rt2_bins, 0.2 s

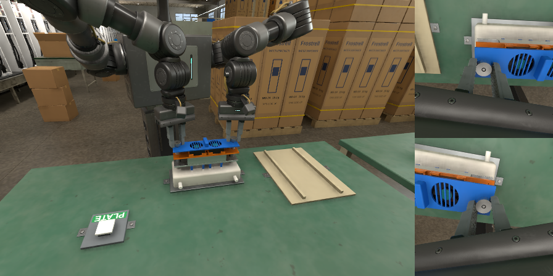R 407 -104 161, 0 0 -100, 8 -100 0, 24. L 466 77 161, -1 0 -100, -47 -88 0, 24. Base. Camera 919 -282 472, -76 43 -48, 48 88 2

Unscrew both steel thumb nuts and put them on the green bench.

0 128 128 126 128 129 128 174 127 128 125 128 129 127 174 128 128 128
